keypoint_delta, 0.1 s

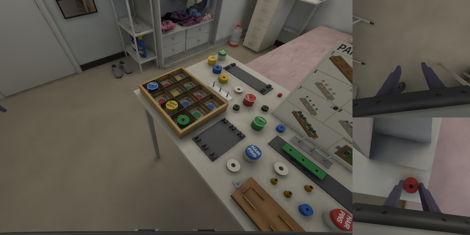R 784 474 106, -8 99 11, 80 0 61, 46. L -629 411 329, 0 100 0, 43 0 90, 62. Base. Head 0 52. Camera 504, 0 79 62, 100 0 0

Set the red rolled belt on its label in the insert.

R500471500504500504495499497 L500500500 B500500500
